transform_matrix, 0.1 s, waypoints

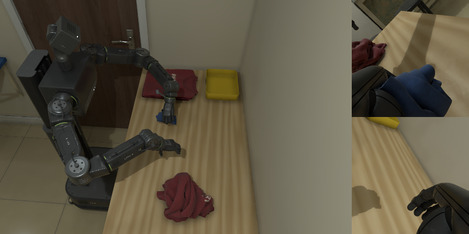R 555 -248 162, 0 0 -100, 86 50 0, 61, tips 13 2 104, 18 76 105, 4 76 105, -11 77 102, -23 78 91. L 512 29 67, 0 0 -100, 9 100 0, 23, tips 13 -17 105, 18 -53 106, 4 -52 105, -10 -48 103, -24 -49 92. Base. Camera 641 -969 1265, -5 65 -76, 100 8 1
right matrix: -0.503 0.864 0.005 0.555 0.864 0.503 0.000 -0.248 -0.002 0.004 -1.000 0.162; gripper: 0.061; thumb: 0.013 0.002 0.104; index: 0.018 0.076 0.105; middle: 0.004 0.076 0.105; ring: -0.011 0.077 0.102; little: -0.023 0.078 0.091
left matrix: -0.996 0.087 -0.002 0.512 0.087 0.996 -0.003 0.029 0.002 -0.003 -1.000 0.067; gripper: 0.023; thumb: 0.013 -0.017 0.105; index: 0.018 -0.053 0.106; middle: 0.004 -0.052 0.105; ring: -0.010 -0.048 0.103; little: -0.024 -0.049 0.092
base: 0.000 0.000 0.000

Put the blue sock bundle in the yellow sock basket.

right matrix: -0.503 0.864 0.005 0.555 0.864 0.503 -0.001 -0.247 -0.003 0.004 -1.000 0.163; thumb: 0.013 0.003 0.104; ring: -0.011 0.076 0.102
left matrix: -0.991 -0.134 0.000 0.532 -0.134 0.991 -0.018 0.069 0.002 -0.018 -1.000 0.094; gripper: 0.006; thumb: 0.013 -0.022 0.104; index: 0.018 -0.051 0.105; middle: 0.004 -0.050 0.105; ring: -0.010 -0.046 0.102; little: -0.023 -0.047 0.092
